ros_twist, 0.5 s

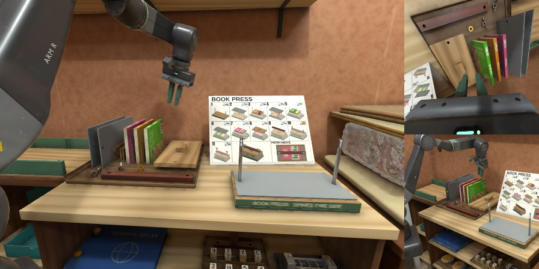R 679 176 1054, 3 32 -95, -23 92 31, 17. Base. Camera 73 -326 1118, 83 51 -24, 52 -85 0

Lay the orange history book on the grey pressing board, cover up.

twist: {linear: {x: -0.012, y: 0.237, z: 0.053}, angular: {x: -0.50, y: 0.01, z: 0.36}}
gripper: {position: 0.017}
cmd_vel: {linear: {x: 0.000, y: 0.000}, angular: {z: 0.000}}
